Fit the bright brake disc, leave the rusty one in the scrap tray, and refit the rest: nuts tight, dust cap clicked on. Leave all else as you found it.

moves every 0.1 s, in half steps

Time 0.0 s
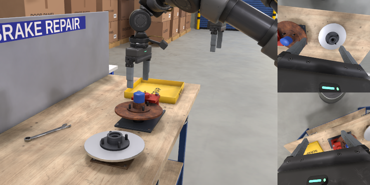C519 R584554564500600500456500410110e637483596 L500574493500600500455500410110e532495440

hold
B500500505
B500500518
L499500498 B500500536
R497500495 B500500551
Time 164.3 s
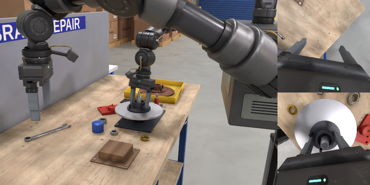C519 R501619552490599486416500555068e540524607 L437575422500600500508500400110e491496393

R501478502
R502450501
R502422499
R501408502500498500512e525438501
R494418529501496498500
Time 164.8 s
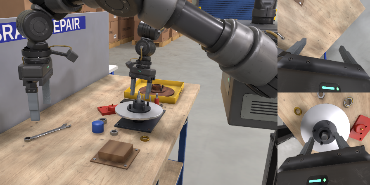C519 R501605552490599486416500555068e544515608 L437574422500600500508500400110e491496393

R486436563503492497500
R480468590506490495500
R478494604507490496500
R477512610507490496500
R474520611507490496500e510508509
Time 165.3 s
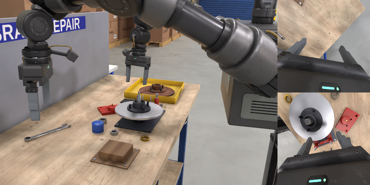C519 R496598574495599489412500548080e551512612 L437574423500600500508500400110e491496393

R475530607507490496500e501510504
R475536607507490498500e494514500
R476542604507488498500
R477548602509488498500e482534499
R479558596509490498500e474546497
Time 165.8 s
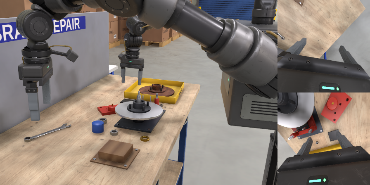C519 R490607601498600494408501539080e549517612 L437574423500600500508500400110e492496393

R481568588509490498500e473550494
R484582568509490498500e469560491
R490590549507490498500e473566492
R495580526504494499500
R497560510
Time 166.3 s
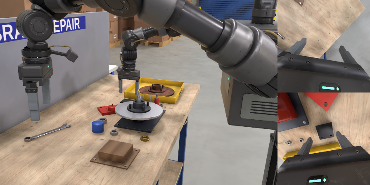C519 R487627617501600499405501532080e542531610 L437574423500600500508500400110e491496393

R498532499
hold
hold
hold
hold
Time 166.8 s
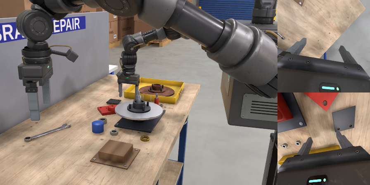C519 R486631617500600500405500531080e541534610 L437574423500600500508500400110e491496393

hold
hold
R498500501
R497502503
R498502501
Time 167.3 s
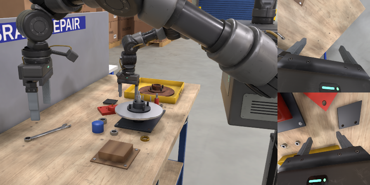C519 R486631618500600500405500531080e541534609 L437574423500600500508500400110e491496393

hold
hold
R478494498500498500500
R450490494
R419490491500496500500
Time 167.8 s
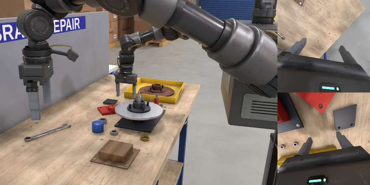C519 R481630617500600499405500531080e536535605 L437574423500600500508500400110e491496393

R407498490
R411518491502498501500
R431538493502498501500
R460542495
R484534497
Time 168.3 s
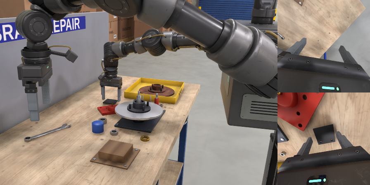C519 R462636614501600500404501529080e517552580 L437575422500600500508500400110e492496393

R499520504
R501508502
hold
hold
hold
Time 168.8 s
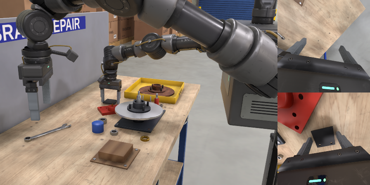C519 R462638615500600500404500529080e517554579 L437574423500600500508500400110e491496393

hold
R502500501500500500460
R500500500500500500460
R500500500500500500460
R500500500500500500460
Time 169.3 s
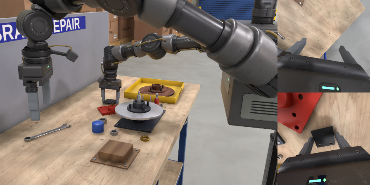C519 R462638615500600500404500529064e517554579 L437574423500600500508500400110e491496393

R502500501500500500460
R500500500500500500490
R500500500500500500490
R500500500500500500490
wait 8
R502478501
R504456499
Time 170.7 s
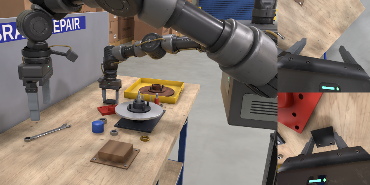C519 R462638615500600500404500529063e517553579 L437574423500600500508500400110e491496393

R518432488500502500500
R532418474e542392577
R547412459e568388597
R561422449e578410589
R569434441e580434577
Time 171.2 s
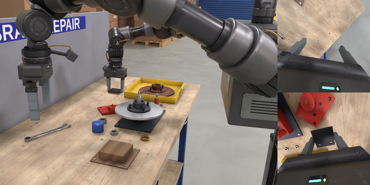C519 R471619608500600501404500529063e529530598 L437574423500600500508500400110e491496393

R575444434e574452563
R580452431498502499500e568462553
R585460429e559462540
R587470429e552462529
R587478427499502498500e543472523
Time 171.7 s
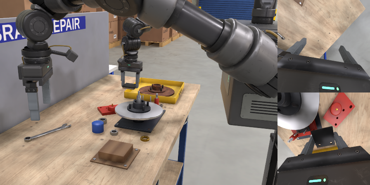C519 R491607591499600501405499530063e546519611 L437574423500600500508500400110e491496393

R586492427e534490520
R583510430499502498500e523502515
R563526447
R535538471
R513532489
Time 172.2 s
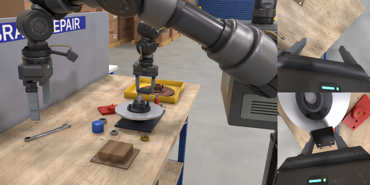C519 R508611577500600500405500531063e551519614 L437574423500600500508500400110e492496393

R505516497
hold
hold
hold
hold
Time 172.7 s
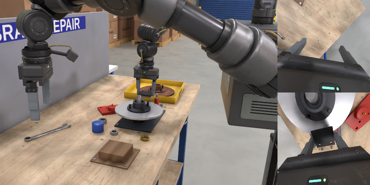C519 R509613577500600500405500531063e551521614 L437574423500600500508500400110e492496393

R498502499
R499504498
R501512498
R502520499502500501500
R500526500
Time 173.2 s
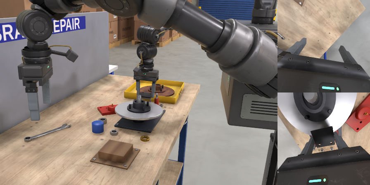C519 R509615577500600500405500531063e550522614 L437574423500600500508500400110e491496393

R500526500
R500524500
R501520498
R502512499
hold
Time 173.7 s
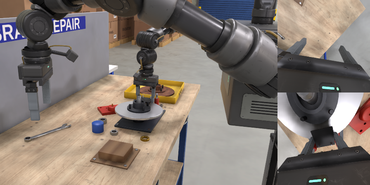C519 R509621576500600501405500531063e548526614 L437574423500600500508500400110e491496393

hold
R500502500500500500511
hold
hold
hold
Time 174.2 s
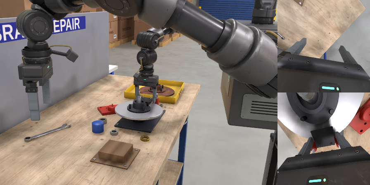C519 R509621576500600501405500531074e549526614 L437574423500600500508500400110e491496393

hold
hold
R500486500
R500464500
R498440501500504500500
R491424502500508500500e510452495
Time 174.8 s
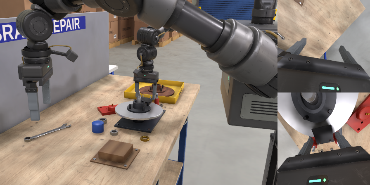C519 R509615577500600500405500532074e550522614 L437574423500600500508500400110e491496393

R473432507500516500529
R444458513500528500500
R424488518501534498500
R415506521500536500500
R415516521500536500500
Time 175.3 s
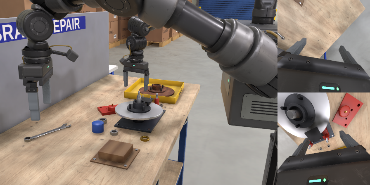C519 R494606580501600500415501553103e544517609 L437574423500600500508500400110e492496393

R419522520500538500500
R422528519499538502500
R424534520501536502500
R426544518501536502500
R432552518502536501500
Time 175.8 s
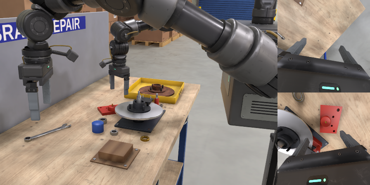C519 R474614585501600500437501578103e530525598 L437574423500600500508500400110e492496393

R446554514502536501500
R466550509501536502500
R484538506501530502500
R497518503
hold
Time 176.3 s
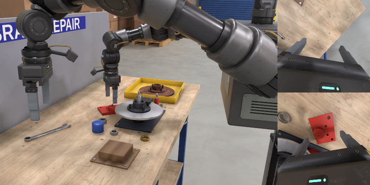C519 R466624587500600500460500592103e524534591 L437574423500600500508500400110e491496393

hold
R498500499500500500500
hold
R500500500
R502502501
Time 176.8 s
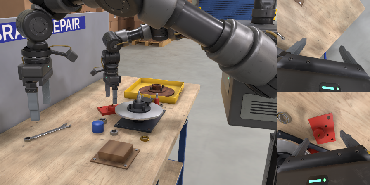C519 R466624587500600500460500592103e523534591 L437574423500600500508500400110e491496393

R500518500
R500538500
R500554500
R500558500
R500550500
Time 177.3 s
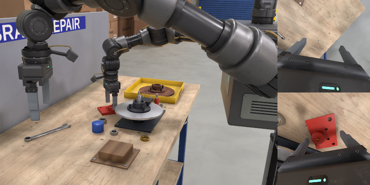C519 R466634587501600500460500592103e522540590 L437574423500600500508500400110e491496393

R500534500
R500516500
hold
hold
R502500501500500500460
R500500500500500500460
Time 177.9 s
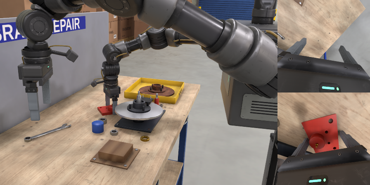C519 R466638587500600500460500592102e522543589 L437574423500600500508500400110e491496393

R500500500500500500460
R500500500500500500460
R500500500500500500490
R500500500500500500490
R500500500500500500490
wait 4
R501478498
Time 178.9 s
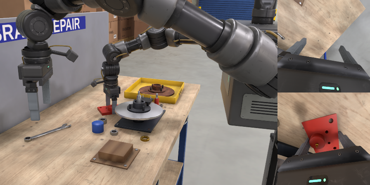C519 R466638587501600500460500591088e522543589 L437574423500600500508500400110e491496393

R501454498
R500430500
R502416499499502502500
R514410496500512500500e519438520
R527412493500524500500e528436527
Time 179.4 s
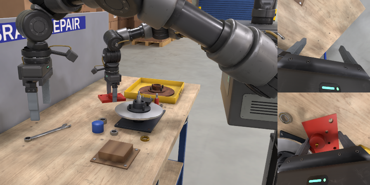C519 R467620586500600500465500594088e525532592 L437574423500600500508500400110e492496393

R551424490500532500500e544438542
R573432486500536500500e557436550
R590446484498538499500e562446551
R595456481498538499500e566464552
R599466481499540498500e566466546
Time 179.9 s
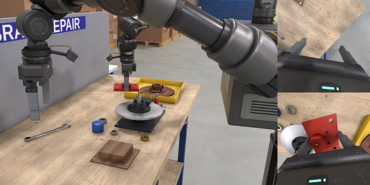C519 R487606583500600500497500600088e539519605 L437574423500600500508500400110e491496393

R602476479499540498500e563472541
R600492479499538498500e559490540
R595506480500538500500e552506536
R567522486500532500500
R535532493498522499500
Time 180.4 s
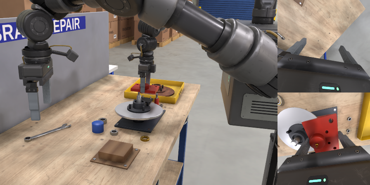C519 R509607579500600500528500596088e553517614 L437574423500600500508500400110e491496393

R511524497499512498500
hold
hold
R502496499
hold
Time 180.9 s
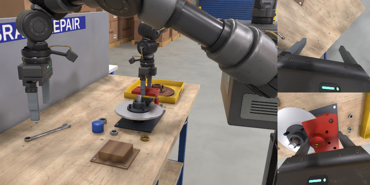C519 R510610579501600500531500595088e553519615 L437574423500600500508500400110e491496393

hold
R500508500
R501520498
R501526498
R500526500
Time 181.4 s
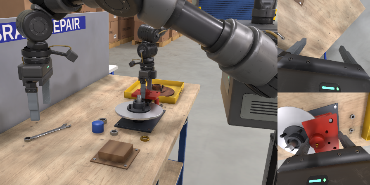C519 R510615579501600500531500595088e552521615 L437574423500600500508500400110e491496393

R500522500
R500518500
R501510498
hold
hold
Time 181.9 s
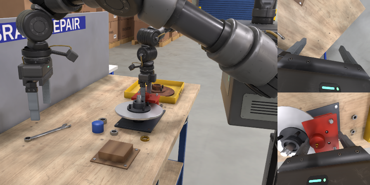C519 R510618579501600500531499595088e551524615 L437574423500600500508500400110e491496393

hold
R502502501498500499510
hold
hold
hold
R500496500
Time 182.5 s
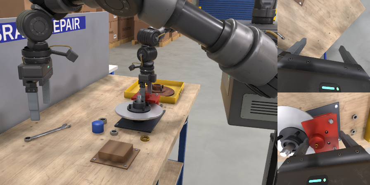C519 R510618579501600499531500595098e551524615 L437574423500600500508500400110e491496393

R501474498
R500448500
R501422504e519452499
R504416516500502500460e527442499
R510444553502504501460e546464515
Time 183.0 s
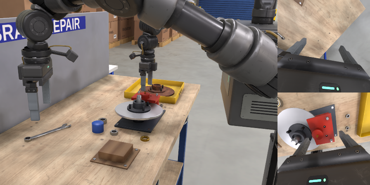C519 R510603581501600500532500595091e555516615 L437574422500600500508500400110e491496393

R516484588500506500460e558498529
R522522606500506500460e559524534
R520544606500506500463e548532528
R517562594502506501500
R513574579502506501500
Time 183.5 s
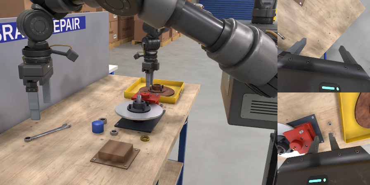C519 R514611606501600500537500593033e568520622 L437574423500600500507500400110e491496393

R511590555502504501500
R507594535502504501500
R505584518e494552505
R500560506
R500532500
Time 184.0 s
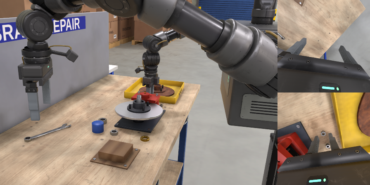C519 R516631613501600500539500592033e568532624 L437574423500600500508500400110e492496393

hold
hold
R501498498
hold
hold
R500516500
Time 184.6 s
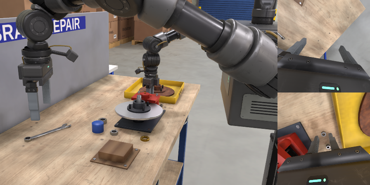C519 R515632613500600500539500592033e568533624 L437574423500600500508500400110e492496393

R500532500500502500500
R500536500e496526501
R500528500e499526502
R500516500
hold
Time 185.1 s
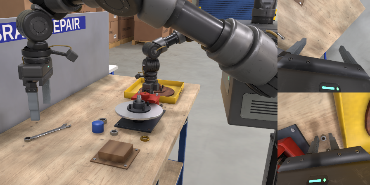C519 R516639613501600500540500592033e567538624 L437574423500600500508500400110e491496393

hold
R501498498500500500467
hold
R500500500
hold
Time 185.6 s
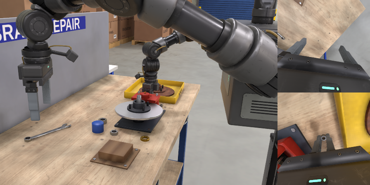C519 R516639612501600500540500592017e567538624 L437574423500600500508500400110e491496393

hold
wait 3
R500480500
R500458500499498502500
R495436494500492500500
R494426486500482500500
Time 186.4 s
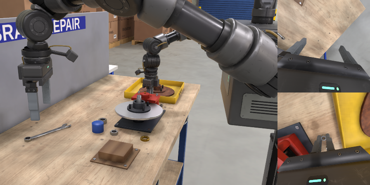C519 R515631612500600500538500592016e569535625 L437574423500600500508500400110e491496393

R482420468501474498500
R472422454501468498500
R461428441501464498500e457452477
R457436433500464500500e449442469
R454446428500464500500e442446463
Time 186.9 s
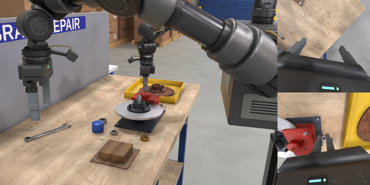C519 R508612600500600501511499599016e561523620 L437574423500600500508500400110e491496393

R455462431501466498500e442462463
R469490449498472499500e454484470
R481514472498480499500e471502483
R495518490
R498508499500496500500
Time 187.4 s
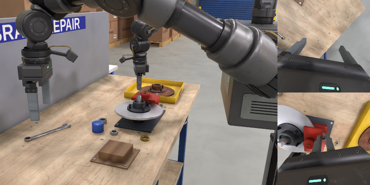C519 R501610589501600500489500599016e551519614 L437574422500600500508500400110e491496393

hold
hold
R501500498
hold
R502502501
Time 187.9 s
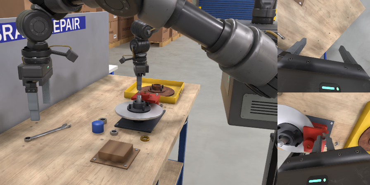C519 R501610589501600501489500599016e551519614 L437574422500600500508500400110e491496393

R502508501
R502514501
R500518500
R500516500
R500510500
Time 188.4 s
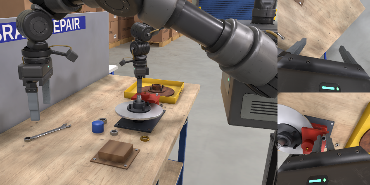C519 R501613589501600501489500599016e551521614 L437574423500600500508500400110e491496393

hold
hold
hold
R502504501500544500500
R502504501500588500500
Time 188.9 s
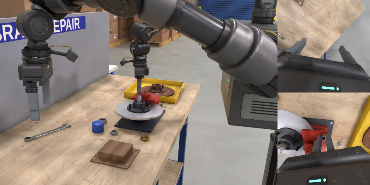C519 R501613589501600500508500600016e551522614 L437574422500600500508500400110e491496393

R502504501500610500500
R502504501502610501500e499512502
R502504501502612501500e502494501
R502504501502612501500e499490498
R502504501502612501500
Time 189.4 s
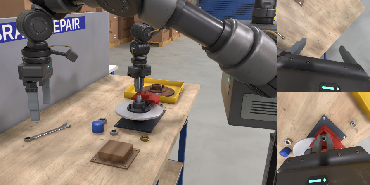C519 R501613589501600500582499558016e551523615 L437574422500600500508500400110e491496393

R502504501502612501500
R502504501502612501500e498506499
R502504501502610501500e499492498
R502504501502610501500
R502504501500612500500e500502500
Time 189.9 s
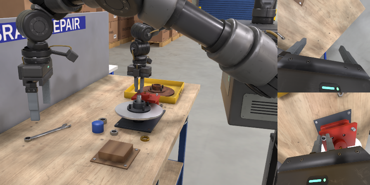C519 R501613589500600500594500465016e551523615 L437574422500600500508500400110e491496393

R502504501500612500500
R502504501500612500500e497498497
R502504501500612500500e499494498
R502504501500610500500
R502504501500610500500
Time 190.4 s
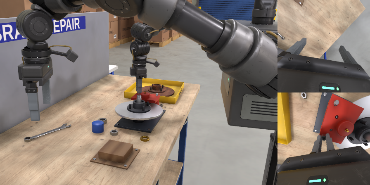C519 R500613589500600500513500401016e551523615 L437574422500600500508500400110e492496393

R502504501500612500500
R502502501502612501500e499508502
R502502501502604501510
R502502501500566500509
R502502501500526500500
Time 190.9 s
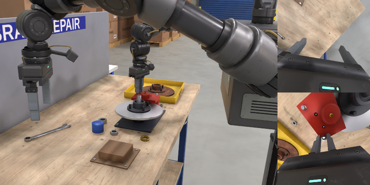C519 R501614589500600500439500421026e552526616 L437574423500600500508500400110e491496393

R502502501
hold
hold
hold
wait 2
R500500500500458500500
